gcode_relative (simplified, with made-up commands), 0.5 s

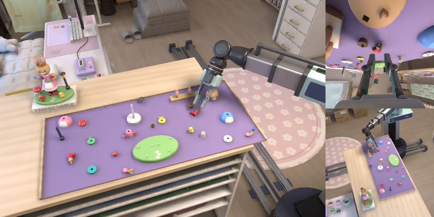R 534 -423 902, 52 33 -79, -60 80 -6, 22. Base. Camera 874 295 1669, -17 -68 -71, -96 28 -4

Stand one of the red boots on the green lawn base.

G91 G1 X2.0 Y0.3 Z-2.1 A1.4 B0.2 C-1.5 S22.5
